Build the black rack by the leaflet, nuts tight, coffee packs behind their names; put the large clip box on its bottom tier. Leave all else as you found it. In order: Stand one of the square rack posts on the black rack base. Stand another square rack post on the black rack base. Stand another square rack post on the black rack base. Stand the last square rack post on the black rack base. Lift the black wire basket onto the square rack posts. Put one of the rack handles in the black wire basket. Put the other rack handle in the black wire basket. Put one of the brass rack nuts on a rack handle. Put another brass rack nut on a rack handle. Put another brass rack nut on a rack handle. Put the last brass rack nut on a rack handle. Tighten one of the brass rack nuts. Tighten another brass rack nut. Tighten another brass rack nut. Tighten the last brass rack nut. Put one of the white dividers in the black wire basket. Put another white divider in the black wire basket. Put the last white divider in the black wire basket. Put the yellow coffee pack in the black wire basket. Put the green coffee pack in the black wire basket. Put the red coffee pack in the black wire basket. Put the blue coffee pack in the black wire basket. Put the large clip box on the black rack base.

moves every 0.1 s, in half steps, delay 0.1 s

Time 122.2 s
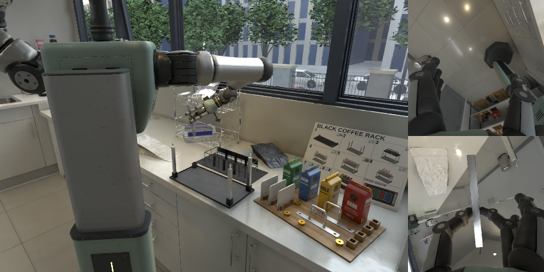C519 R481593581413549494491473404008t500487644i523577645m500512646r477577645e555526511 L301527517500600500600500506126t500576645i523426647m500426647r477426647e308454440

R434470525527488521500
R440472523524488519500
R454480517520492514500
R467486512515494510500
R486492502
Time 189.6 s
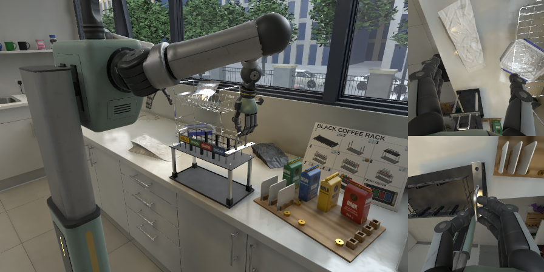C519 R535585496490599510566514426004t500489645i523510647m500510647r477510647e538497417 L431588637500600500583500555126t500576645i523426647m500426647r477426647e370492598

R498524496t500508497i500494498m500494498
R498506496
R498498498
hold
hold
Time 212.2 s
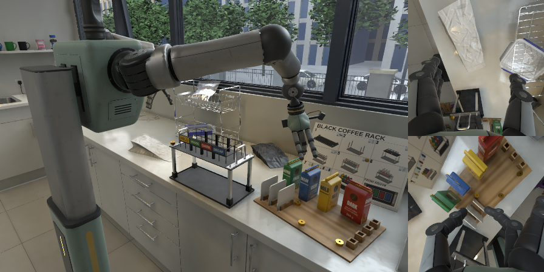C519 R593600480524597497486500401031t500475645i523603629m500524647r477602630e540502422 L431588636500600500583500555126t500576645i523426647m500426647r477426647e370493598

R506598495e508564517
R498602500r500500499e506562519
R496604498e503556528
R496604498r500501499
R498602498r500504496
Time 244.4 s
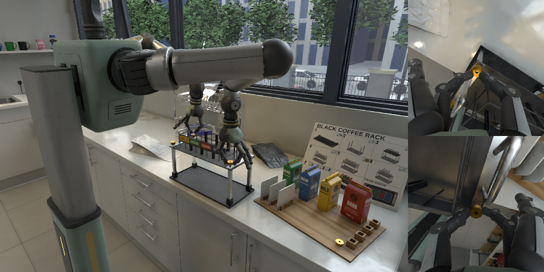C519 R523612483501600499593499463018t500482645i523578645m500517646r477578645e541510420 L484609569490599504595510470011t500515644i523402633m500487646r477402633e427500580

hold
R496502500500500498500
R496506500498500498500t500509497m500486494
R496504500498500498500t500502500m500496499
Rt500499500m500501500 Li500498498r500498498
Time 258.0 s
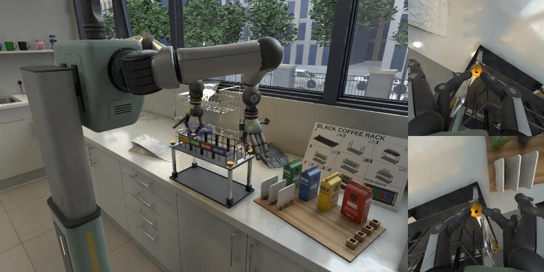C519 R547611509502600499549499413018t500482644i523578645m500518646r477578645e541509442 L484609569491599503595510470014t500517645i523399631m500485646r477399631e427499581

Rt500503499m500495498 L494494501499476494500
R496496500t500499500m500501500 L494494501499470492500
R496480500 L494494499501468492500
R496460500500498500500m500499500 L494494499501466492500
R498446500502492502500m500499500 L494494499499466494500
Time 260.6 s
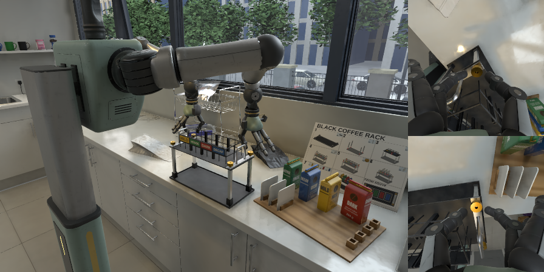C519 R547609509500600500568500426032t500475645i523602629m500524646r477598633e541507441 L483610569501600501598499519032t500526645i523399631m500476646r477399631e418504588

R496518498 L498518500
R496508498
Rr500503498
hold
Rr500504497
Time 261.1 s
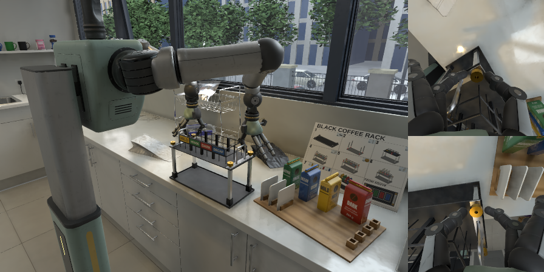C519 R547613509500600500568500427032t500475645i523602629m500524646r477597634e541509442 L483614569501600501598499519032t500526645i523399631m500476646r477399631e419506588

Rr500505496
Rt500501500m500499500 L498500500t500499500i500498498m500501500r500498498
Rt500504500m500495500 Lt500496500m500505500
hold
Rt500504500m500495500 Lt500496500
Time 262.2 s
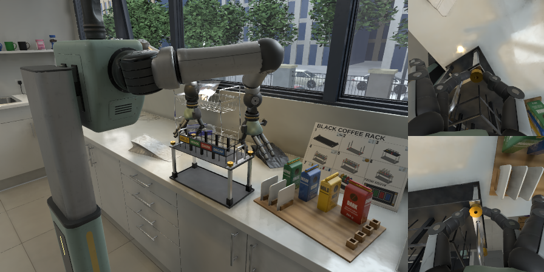C519 R547613509500600500567500426019t500480644i523598633m500517645r477598633e541509442 L483614569501600501598499518020t500521644i523405636m500483645r477405636e419506588

R498496500502594500500i500493505r500494505e500510502 L498498498500592500500i500503502r500503502
R498498498502612500500i500493505r500493505 L496498498498612500500i500503502r500503502e512468485
R498498498500610500500t500508497i500496503m500487495r500496503 L496496500498610500500t500491497m500513495
R498498498500566500500t500503499i500502499m500496499r500501499 L496498500500566500500t500497499i500499499m500504499r500499499
R496496500500514498500t500499500i500504497m500501500r500505497 L496498498500514500500t500501500i500498499m500499500r500498499
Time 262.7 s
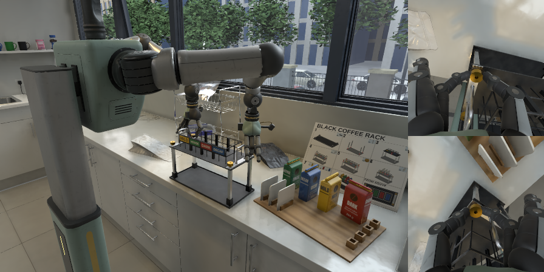C519 R547613509500600501490501401019t500481644i523590639m500517646r477591639e542512440 L484614569501600500579499439020t500521644i523410639m500483645r477410639e421500585

R496498498500454498500i500504497 L496498498500454500500
R496498498498406500500t500499500m500501500 L496498500500406498500t500501500
R498498500498386500500t500499500 L496498500502386498500t500501500m500500499
R498496502500390500500t500501500i500508493m500498500r500508493 L496498500502392500500t500500501i500489491m500500501r500489491
R496498500500432500500t500506498i500505496m500491497r500505496 L498500500500432500500m500499501
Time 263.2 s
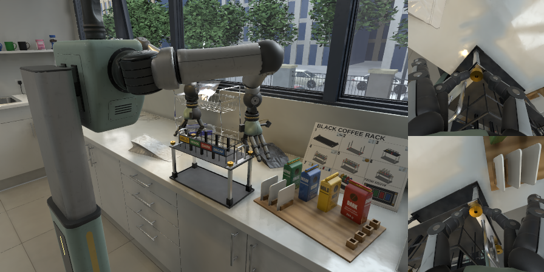C519 R547613509500600500552500414023t500479644i523594636m500519646r477595636e542511441 L483614569501600501600499499023t500522644i523408638m500481645r477408638e420504587

Rt500510497i500498502m500484494r500499501 Lt500495499i500492493m500507499r500492493
R498498498t500512496i500494505m500482493r500494505 Lt500490497i500501500m500515495r500501500
R498496498500508500500 L498498498500508500500t500487495i500506505m500519492r500506505
R496496500500550500500i500494505r500494505 L498498498500550500500i500506505m500517493r500506505
R496498500502594500500i500494504r500495503e500512502 L498496500500594500500t500487495i500506505m500517493r500506505e513472487
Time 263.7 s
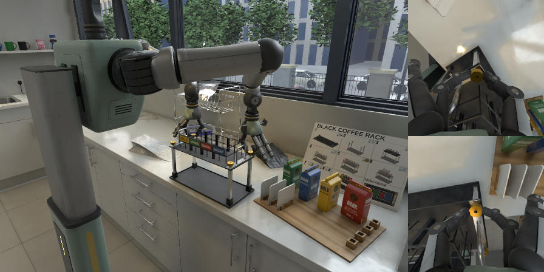C519 R547613509500600500562500422018t500481644i523593637m500517645r477594637e541510442 L484614569501600500599499513019t500521644i523402633m500484646r477402633e419507588

R498498498502614500500t500511496r500496503 L496496500500614500500i500506505r500506505
R498496498500608500500t500508497i500499501m500487495r500499501 L496496500500608500500t500491497i500504503m500513495r500504503
R498498498500566500500t500503499i500505497m500496499r500504498 L496496498500566500500t500497499i500499499m500505499r500499499
R498498500500516500500t500499500m500501500r500504497 L496496498500516500500t500501500i500496497m500499500r500496497
R496496500500454500500i500505496 L496496498500454500500i500496497r500496497
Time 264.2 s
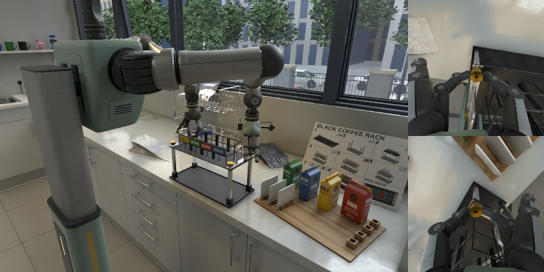C519 R547613509500600501487501401019t500480644i523589640m500517646r477589640e542513440 L484614569501600500578500437020t500521644i523408638m500483646r477408638e421500585

R496498498500406500500t500499500m500501500 L496498500500406498500t500501500
R498498498500388500500t500499500r500501500 L496500500500388498500t500501500m500499500e493528511
R498498500500392498500t500501500i500511491m500499500r500511491e496476517 L498500500500392500500i500493494r500493494
R498498500500432498500t500506499i500508494m500491498r500507494 L498498500500432500500t500496499i500494495m500506498r500494495
R496496500500476500500t500510497i500499500m500484495r500503497 L498498500500476500500t500491497i500499499m500514495r500499499
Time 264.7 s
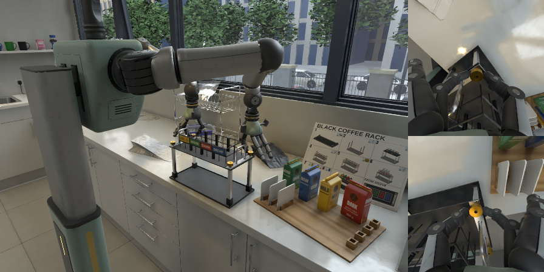C519 R547613509500600500565500424022t500479644i523596634m500519646r477595635e541510441 L484614569501600500599499515024t500523645i523402633m500481646r477402633e420505587

Rt500512496i500494505m500482493r500498502 Lt500487496i500506504m500519493r500506504
R498498500500508500500t500512496m500482493r500496503 L498498498500508500500
R498498500500550500500i500493504r500497502 L496498498500550500500i500506505r500506505
R496496498500594500500i500493504r500497502 L496498498500594500500i500507504r500507504
R496498498500614500500t500510497i500494504m500484494r500496502 L498498498500614500500t500489496i500507504r500507504
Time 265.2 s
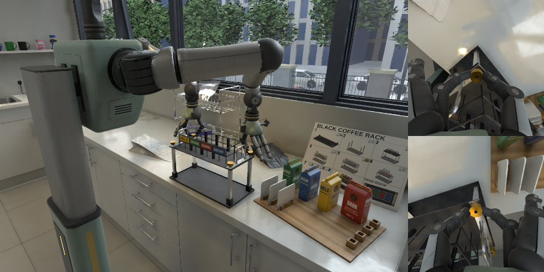C519 R547613509499600500546500411018t500481644i523590639m500517646r477591638e541510442 L483614569500600500600500494018t500520644i523406636m500484645r477406636e420505587

R498498498500608498500t500508498i500496502m500488496r500497502 L498498500500608500500t500491497i500504502m500513495r500504502
R498496498500566498500t500503499i500501500m500496499r500501500 L496498500500566500500t500497499i500497498m500505499r500497498
R498498498500516500500t500500499i500503498m500501500 L496498498500516500500t500501500i500494497m500499500r500494497
R498498500500454500500t500499500 L496498498500454498500
R496498500500406500500m500501500e497482512 L496500500500406498500t500501500e493524511
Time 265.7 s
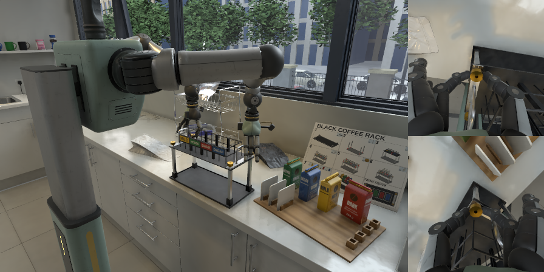C519 R547613509500600500488500401020t500480645i523588640m500518646r477591639e542514440 L484614569500600500579500438020t500521644i523409638m500483646r477409638e421500585

R496498500500386500500t500499500r500502499 L496500500500388500500t500501500m500499500
R498498500500392500500t500501500i500513490m500497500r500513489 L498498500500392500500t500499500i500492493m500501500r500492493
R496498498500434500500t500506498i500510493m500490497r500511491 L498498500500432500500t500494498i500494495m500509497r500494495
R498496500500478500500t500511497i500502499m500483494r500505496 Lt500489497i500499499m500517494r500499499
Rt500512495i500494505m500482492r500494505 Lt500488496i500506505m500518493r500506505
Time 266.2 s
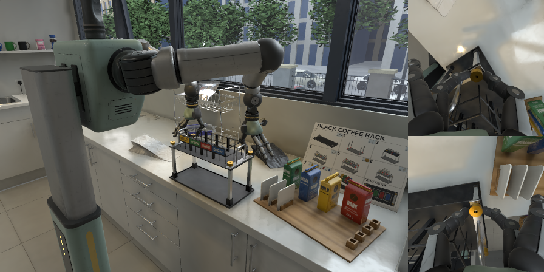C519 R547613509500600500567500426020t500480644i523599632m500517646r477598633e541509442 L483614569500600500598500519020t500521644i523401632m500483646r477401632e419507588

R496498498500508500500t500512496i500494505r500494505 L498498498500508500500i500506505r500506505
R496498498500550500500t500510496i500494504m500485494r500494505 L498498498500550500500t500489496i500506505r500506505
R498496500500594500500t500509497m500486495r500495503 L498498498500594500500i500505504r500505504
R498496500500614498500i500497502r500497502e502516500 L496498500500614500500i500504503e512468485
R498498498500608498500t500507498i500498501m500490496 L496498500500608498500t500491497i500502501m500513495
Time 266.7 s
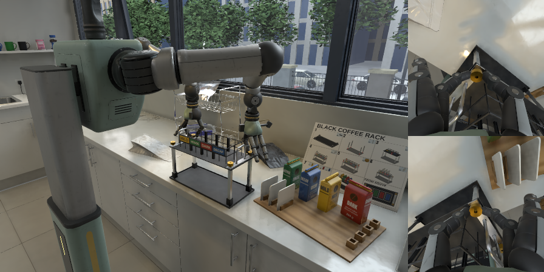C519 R547613509499600500527500404018t500481644i523590639m500517646r477590639e542512441 L484614569500600500596500473018t500520644i523409638m500484645r477409638e420504587

R496496498502568500500t500502499i500501500m500496499r500501499 L496498500500568500500t500497499i500499499m500504499r500499499
R496496498500516500500t500499500m500500499r500502499 L496498498500516500500t500501500i500497498m500499500r500497498
R498498500500454500500i500502499m500501500 L496498498500454500500r500496497
R498498500500406500500t500499500r500501500e497482512 L496498500500406498500t500501500
R496498500500386500500m500501500 L498498500500386498500t500501500m500499500
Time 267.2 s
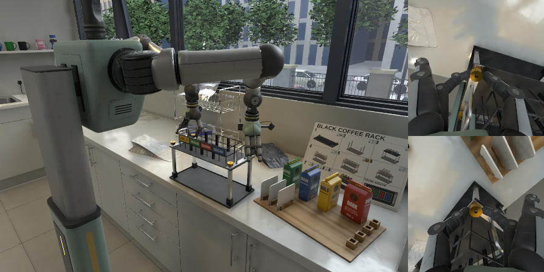C519 R547613509500600501511501401022t500479645i523591638m500519646r477592638e542513440 L484614569501600500591500458021t500521644i523409639m500482646r477410639e421501585

R496496500500392500500t500498500m500502500 L496498500500392500500t500502500
R496498498500434500500r500501499 L496500500500434500500r500497498
R498498500500478500500t500499500 L498500498500478500500
hold
R498498498i500502498m500501500r500505496 Li500495496m500498500r500494495
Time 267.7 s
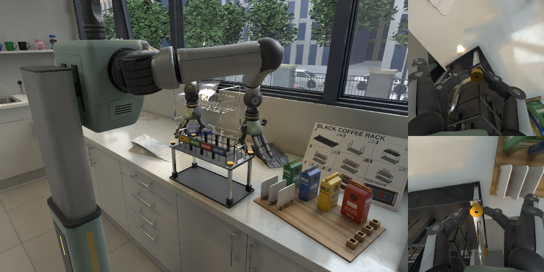C519 R547613509499600500568501426026t500477645i523591639m500521646r477588640e541509442 L484614569501600500598499519024t500523644i523408638m500481646r477409638e419507588

Ri500505496r500508494 Lm500497500
Rt500499500m500501500r500507495 L496498500t500501501
Rm500501500r500513490 Li500496497r500495496
R498498498i500511491r500510492 L496498500i500496497m500499501
Rt500499500r500507494 Li500496497r500489491
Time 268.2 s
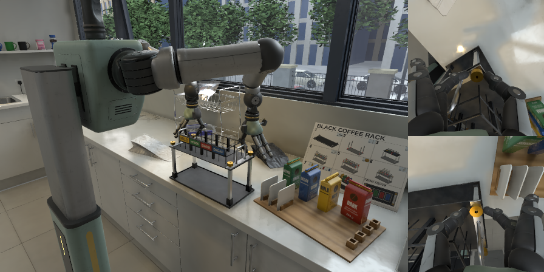C519 R547613509499600500567501426027t500477645i523593637m500522646r477596635e541509442 L483614569501600500598499519028t500524645i523405635m500479646r477407637e419507588

Rr500504496 Li500496496
Ri500504496r500503497 Li500496496r500493494
Ri500503497
Rt500503500i500502498m500497500 Lt500496500i500495495m500504500
Rt500501500m500498500 Lt500497499m500504499
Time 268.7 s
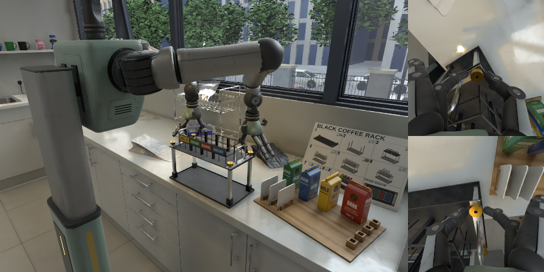C519 R547613509499600500567501426028t500476645i523600632m500522646r477602630e541509442 L483614569501600500598499519029t500524645i523403634m500478647r477397629e419507588

Rt500505499i500501499m500492498r500498502 Lt500493498i500496497m500510497r500502501
Rt500502500i500503497m500498500r500501500 Lt500497500i500495495m500502500r500500499
Rm500498500 Lt500497499i500496496m500504499r500500499
Rt500506498i500501499m500491497r500497503 Lt500493498i500500499m500510497r500503503
Rt500510497i500498502m500484494r500494505 Lt500488496i500506505m500518493r500504503
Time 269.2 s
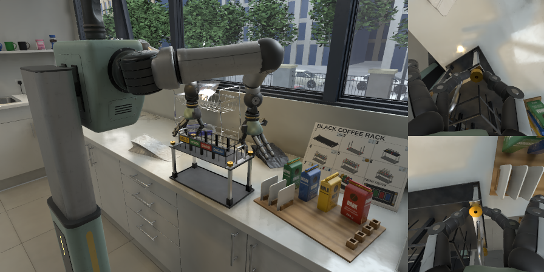C519 R547613509499600500567501426022t500479645i523599632m500519646r477603629e541509442 L483614569501600500598499519021t500521645i523399631m500482646r477399630e419507588

Rt500511496i500495504m500482493r500492506 Li500506505r500506505
R496498498500526498500t500512496i500494505r500492506 L496498500500526500500t500488496i500506505m500517493r500506505
R496498498500572498500i500494505m500483493r500494505 L496498500500574500500t500489496i500507505m500515494r500506505e511478489
R496498500502604500500t500512496i500495504r500493504 L498498498500606500500t500491497i500507504m500513495r500507505
R498498498502616500500r500493504 L498498498500614500500t500492497i500507504m500511496r500507504
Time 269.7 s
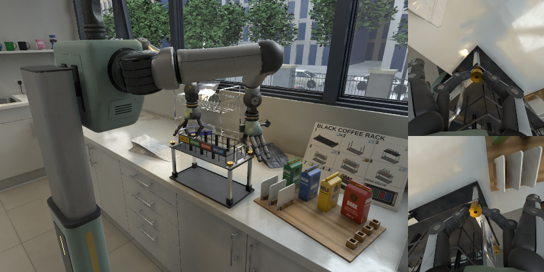C519 R547613508500600500547500411018t500480644i523593637m500516645r477593637e542511441 L483614569501600500600499493018t500520645i523406636m500484646r477405635e420505587

R498498498500592500500t500506498i500499500m500491497r500498501e500510504 L496498498500590500500t500496499i500501501m500506498r500501501
R498498498500544500500t500500499i500503498m500499500r500505497 L496498500500542500500t500499500i500495497m500501500r500495497
R498496500500482500500t500499500m500501500r500505497 L496498498500482500500t500501500m500499500
R496498500498426500500t500499500r500504498 L496498498500426498500
R496498500500394500500m500501500 L496500500500394498500t500501500m500499500r500499499
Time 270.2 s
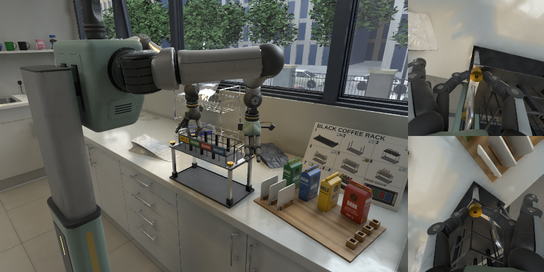C519 R547613508500600501501501400022t500479644i523591638m500518646r477592638e542513440 L483614569501600500586500449021t500521645i523407637m500482646r477406636e421500585

R498498500500384500500t500499500 L496500500500384500500t500501500e497530508
R498496500500412500500t500503500i500509492m500495499r500508493 L498498500500412500500t500495499i500492494m500507498r500493494
R496498498500456500500t500508498i500506495m500487496r500506495 L498498500500456500500t500490497i500497498m500514495r500498498
Rt500512496i500501499m500481493r500501499 Lt500486495i500505503m500519492r500504503
Ri500497502m500483493r500497502 L498498498i500506505m500517493
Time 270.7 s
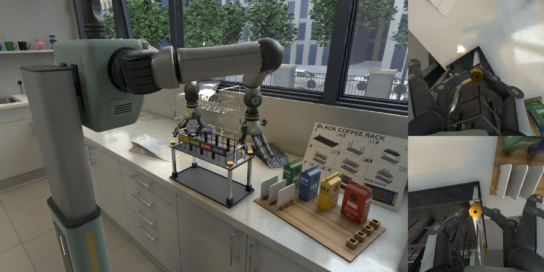C519 R547613508499600500568501426019t500479644i523596635m500516646r477596635e541510441 L483614569500600500598500520018t500521645i523402633m500484646r477402633e419506588

R498498500500526500500t500513495i500496503m500483493r500495503 L498498498500528500500t500489496i500507505m500515494r500507505
R498498500500574500500t500512496i500497502r500497502 L498498498500574500500t500490497i500507504m500514495r500507504
R498496500500608498500i500499501r500499500 L498498498500606500500i500506504r500507504
R496496498500616498500e500514502 L498498498500618500500t500491497i500507504r500507504e512468485
R498498500502588500500t500506498m500491497r500502499 L496498500500590500500t500495499i500501501m500507498r500501501
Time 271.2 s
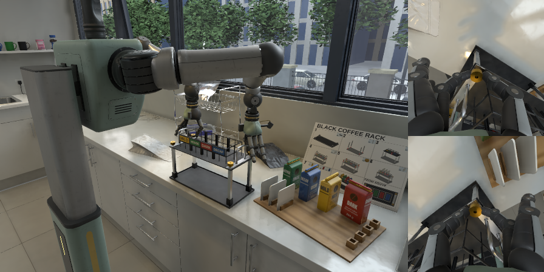C519 R547613509500600500516500401018t500480644i523588641m500516646r477586642e542512441 L483614569500600500593500462018t500520644i523413640m500484646r477413640e420503586

R498498498500544500500t500500499m500499500r500502499 L496498500500544500500t500500499i500497498m500501500r500496498
R498496498500484500500t500499500m500501500r500503498 L496498498498482498500t500501500m500499500
R496498500500426500500 L496498500500426498500r500497498
R496498500500394500500t500499500m500501500 L496498500500394500500t500501500
R496498500500386500500 L498500500500386500500t500501500m500499500
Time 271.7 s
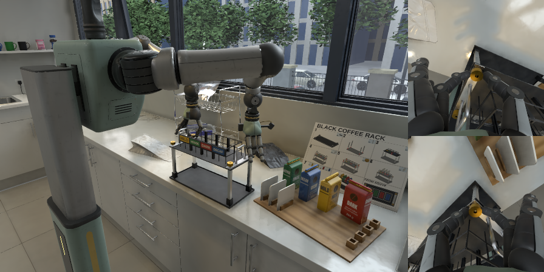C519 R547613508499600500522501402022t500478644i523589640m500518646r477586642e542512440 L483614569501600500595499468022t500522645i523411639m500482646r477411639e420502586

R498496500500410500500t500503499i500512490m500495498r500516488e497484512 L498500500502410500500t500496499i500488491m500506498r500488491
R498498498500458500500t500508498i500510493m500487496r500514490 L498498500502458500500t500491497i500493495m500514495r500493495
Rt500512496i500504497m500481493r500508494 L498498498t500487495i500501501m500519492r500501501
Rt500509497i500493505m500486495r500498501 Lt500488496m500518493
R496498500500528498500t500506499i500494505m500492498r500494505 L498498498500528500500i500507505r500507505
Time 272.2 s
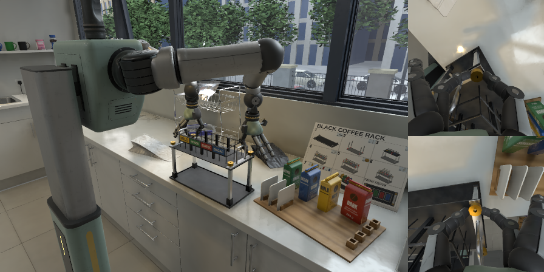C519 R547613508499600500568501426018t500480644i523597634m500515645r477596635e541510441 L483614569500600501598499520018t500520644i523405636m500484645r477406636e419507588

R496498500500574498500t500504499i500493505m500494498r500493505 L498496500498574500500i500506504r500507504e511478489
R496498500500606500500i500495503r500493504 L496496500498606500500i500505503r500506504
R498498498500618500500t500505498i500497502m500491497r500495503e502516500 L496498498500618500500i500505503r500507504
R498498498500588500500t500503499i500501500m500496498r500500501 L498498498500588500500t500494498i500501501m500509497r500501501
R498498498500542500500t500501500i500503498m500500501r500504497 L498496500500542500500t500499500i500497498m500499500r500497498
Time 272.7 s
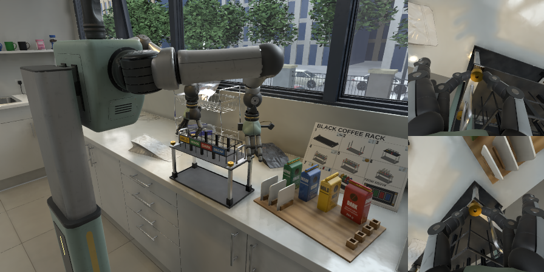C519 R547613509500600500496500400019t500479644i523589640m500516646r477587641e542513440 L483614569500600500583500444018t500520644i523414641m500485646r477415642e421501586

R498498498500484500500t500499500m500501500 L496498500500484498500t500501500
R498498500500426500500i500501499m500501500r500503498 L496498500500426498500
R498498500500394500500t500499500r500501500 L496498498500394500500t500501500m500500499
R498498500500384500500t500499500m500501500 L496498498500384500500t500501500m500499500
R496498500500410500500t500502500i500515488m500496499r500510492e497482512 L498500500500410500500t500496499i500488491m500506499r500487490e498522504
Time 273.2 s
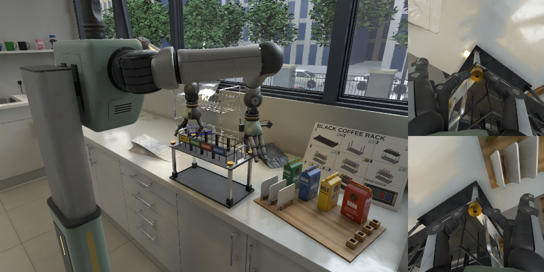C519 R547613508499600500543500410023t500478645i523587641m500518646r477592638e542512441 L483614569501600500599500490022t500523645i523410639m500482646r477411640e420504587

R496498498500458500500t500506498i500513490m500491497r500506495 L498500500500458500500t500491497i500493495m500513496r500492495
Rt500510497i500508494m500485495r500502499 Lt500487496i500501500m500519493r500501500
Rt500511496i500499500m500483493r500493505 Li500506504
R496496500500526500500t500507498i500496503m500490496r500494505 L498498498500526500500t500488496i500507505r500507505
R496496500500574498500t500504499i500496503m500493498r500493505 L498498500500574500500i500507504r500507504
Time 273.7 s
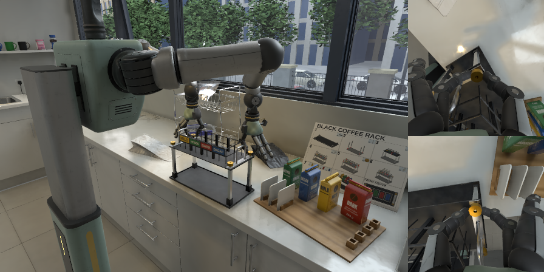C519 R547613508499600500566501424019t500480644i523593637m500516646r477594636e541509442 L483614569500600500599500517018t500520644i523408637m500485646r477409638e419506588

R498496500500606498500r500494504 L496498500500606500500t500489497i500507504m500515494r500507504
R498498498502614500500t500506498m500491497r500497502 L496496498500614498500t500490497i500507504r500507504
R498498498502590500500t500503499m500495498r500501500 L496496498498590500500t500495499i500501501m500508498r500501501
R496498498500544500500t500501500m500500499r500503498 L496498498500544500500t500500499i500496498m500501500r500495498
R498498500500484500500t500499500m500501500e497490512 L496498500500484500500m500499500r500495497e506504497
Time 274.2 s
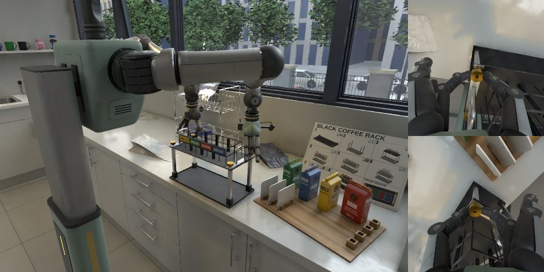C519 R547613508500600501487501401020t500479644i523590639m500516646r477590639e542514440 L483614569500600500578500437019t500521645i523415642m500484646r477416642e421501585

R498496500500428500500m500501500 L496498500500426500500t500501500
R496496498500394500500t500499500m500501500 L498498498500394498500
R496498500500384500500t500499500r500503498 L498500500502386498500t500501500m500499499
R498498500500410498500t500498500m500501500 L496500500502410500500t500502499m500499499
R498498500500458498500 L496498500500456500500m500499499
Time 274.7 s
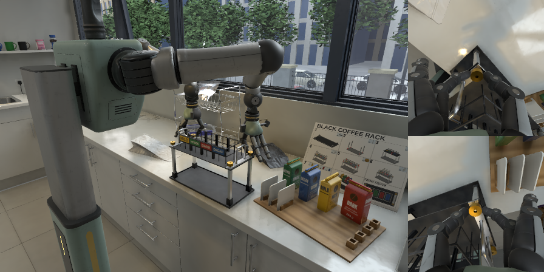C519 R547613508499600501553501415023t500478645i523590639m500518646r477588640e542510441 L483614569501600500600499500023t500523645i523411640m500482646r477411639e419506588

R496498498500490500500t500500499 L498498500t500502500m500499500
R496498498t500501500 Li500495497m500497501r500495497
Lt500500501i500491494m500497501r500491494
Li500490492m500497501r500490493
Ri500512490m500499500r500512490 Li500491492m500501501r500490492
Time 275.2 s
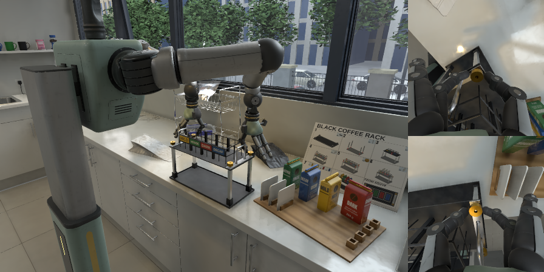C519 R547613508500600500568501426024t500477644i523590639m500519646r477591639e541510441 L483614569501600501598499520027t500525645i523405636m500479646r477406636e419507588

Rt500503500i500513490 Lt500496500m500503500
Ri500511491m500496499r500509492 Lt500495500
Rt500507498i500503497m500489496r500502498 Lt500496499i500495496m500505498r500499499
Rt500511496i500496503m500482493r500497502 Lt500492498i500498498m500512496r500505504
Rt500511496i500494505m500482493r500495504 Lt500489496i500502502m500517493r500506505
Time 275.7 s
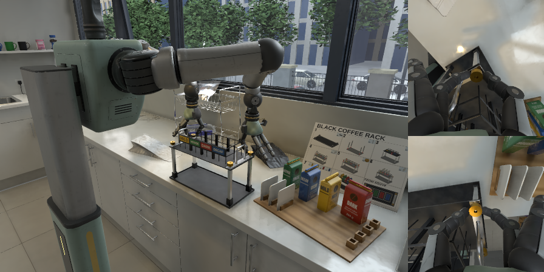C519 R547613508500600500568501426020t500479644i523600631m500517646r477597634e541510441 L483614569501600501598499519021t500521645i523401633m500482646r477398630e419507588

R496496500500508500500t500512496i500494505r500495503 L496498498500508500500t500488496i500506505m500517494r500506505
R496498500500548500500i500494505r500497502 L496498498500550500500t500488496i500506505m500517494r500506505e509484491
R498498500500594500500i500493505r500498501 L498498498500594500500i500506504r500506505
R498498498500614500500i500494504e500516504 L498498498500612500500i500505503m500516494r500507505
R498498498500610498500t500508497i500498501m500487495r500502499 L498498500498608500500t500492497i500502501m500512495r500504503
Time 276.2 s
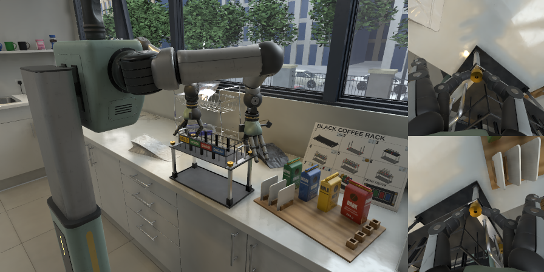C519 R547613509499600500537501407018t500480644i523592638m500516645r477587641e542512441 L483614569501600500599499483018t500520644i523408638m500484646r477406636e420504587

R498498498500566498500t500503499i500502498m500496499r500503498 L496498500498566500500t500497499i500498499m500504499r500499499
R498498498500514500500t500499500i500504497m500501500r500503498 L496498500500516500500t500501500i500496498m500499500r500495497
R498498500500454500500i500503498 L496498498500454500500i500498499
R498498498500408500500t500499500i500501500 L498498498500406498500t500501500i500499500
R496498498500386500500t500499500m500500499 L498500500502386498500t500501500m500500499r500499499e493528511
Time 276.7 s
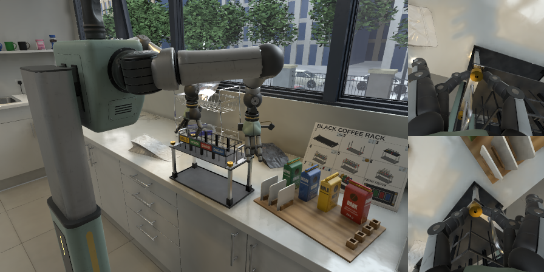C519 R547613509500600500511500401022t500479644i523592637m500518646r477586642e542513440 L483614569500600500591499458021t500521645i523407638m500482646r477406636e421502586

R496498500500392500500t500501500i500510492m500499500r500515489 L496500500502394500500t500499500i500490492m500502500r500491493
R498496500500432500500t500506499i500508494m500491498 L496498500500432500500t500493498i500492493m500510497r500493494
R498498500500478500500t500511497i500503497m500484495r500510493 L498498500500476500500t500488496i500496497m500517494r500497497
Rt500512496i500496503m500482493r500499500 L498498500t500487496i500504503m500518493r500503502
R496498500500508500500t500509497i500494505m500488496r500494505 L498498498500510500500i500506505r500505504
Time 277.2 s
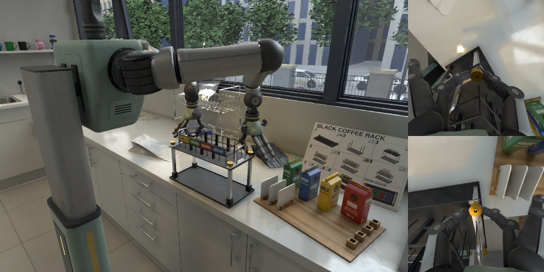C519 R547613508500600500568500426019t500480644i523598633m500516646r477598633e541510441 L483614569501600501598499520018t500521644i523401632m500485646r477404635e419507588

R496498498500550500500t500505499i500494505m500494498r500494505e500502502 L498498498500550500500i500506505r500503502
R496498498500594500500t500504499i500493505r500493504 L498498500500594500500t500490496i500507505m500515494r500502501
R498498500500614500500t500505499i500496503m500493498r500496502 L496498500500614500500t500491497i500505503m500513495
R498498500500610498500t500504499i500499501m500494498r500499500 L496498500498610500500t500493498i500502501m500510497r500501501e511470487
R498498498500566498500t500502499i500502498m500498499r500505497 L496498498498568500500t500498499i500498499m500503499r500499500
